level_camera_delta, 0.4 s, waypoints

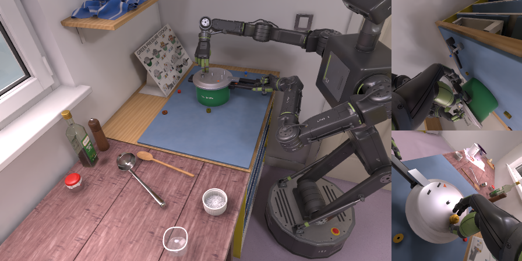R 6 706 1275, -1 100 0, -19 -1 -98, 31, tips 15 24 125, 24 70 125, 6 69 125, -10 40 66, -21 39 60. L 249 762 1142, -91 30 28, -36 -27 -89, 23, tips 15 -27 124, 24 -65 125, 6 -67 125, -10 -43 56, -22 -42 51. Base. Camera 877, -5 67 74, 100 7 0

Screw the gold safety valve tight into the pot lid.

R500501500500506500488t500507500i500495500m500493500r500500500l500500500 L500500499501500500486t500490498i499502500m500509497r500500500l501502501 B500500500
